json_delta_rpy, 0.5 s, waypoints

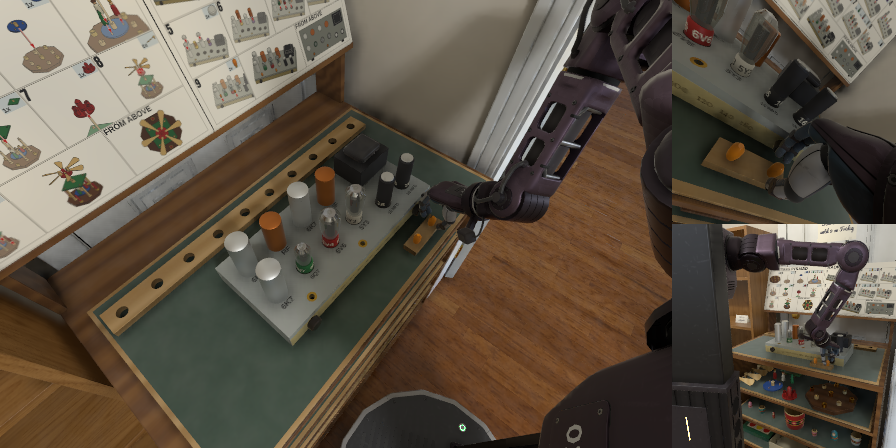R 188 -455 45, 8 -6 -100, 78 -62 10, 26, tips 13 19 104, 20 58 105, 5 58 105, -8 34 55, -18 33 50. Base. Camera 255 -15 614, 17 -54 -83, -96 -29 -1

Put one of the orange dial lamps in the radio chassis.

{"arm": {"position": {"x": -0.1, "y": 0.0, "z": 0.0}, "grip": 0.12, "thumb": {"thumb_x": -0.9, "thumb_y": 7.3, "thumb_z": 0.1}, "index": {"index_x": 0.0, "index_y": -11.1, "index_z": 0.1}, "middle": {"middle_x": 0.0, "middle_y": -9.7, "middle_z": 0.1}, "ring": {"ring_x": -0.1, "ring_y": 0.1, "ring_z": -0.8}, "little": {"little_x": 0.2, "little_y": 0.1, "little_z": 0.0}}, "base": {"forward": -0.1, "left": 0.0, "turn_left": 0.0}}
